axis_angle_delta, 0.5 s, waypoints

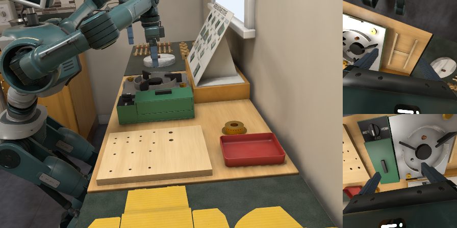R 450 -108 198, 0 0 -100, 0 100 0, 110. L 369 193 222, 0 0 -100, 0 100 0, 110. Base. Camera 407 -1280 506, 7 91 -41, 99 -11 -8

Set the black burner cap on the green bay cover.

right position: 0.1 2.8 -0.5; gripper: 7.2
left position: 0.0 0.0 0.0; rotation: 0.58 -0.76 0.29 0.1
